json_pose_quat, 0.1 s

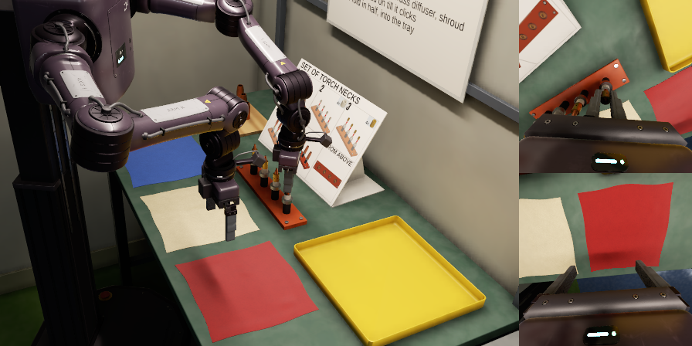R 400 -244 161, 0 0 -100, 49 -87 0, 110. L 546 2 101, 0 0 -100, -10 -100 0, 16. Base. Camera 550 -1287 970, -5 84 -54, 100 8 3
{"right": {"position": [0.400, -0.244, 0.161], "rotation": [0.001, -0.968, -0.251, -0.001], "gripper": 0.110}, "left": {"position": [0.546, 0.002, 0.101], "rotation": [0.001, -0.999, 0.050, 0.000], "gripper": 0.016}, "base": [0.000, 0.000, 0.000]}

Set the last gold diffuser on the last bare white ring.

{"right": {"rotation": [0.000, -0.968, -0.251, -0.001]}, "left": {"position": [0.547, 0.003, 0.095], "gripper": 0.014}}
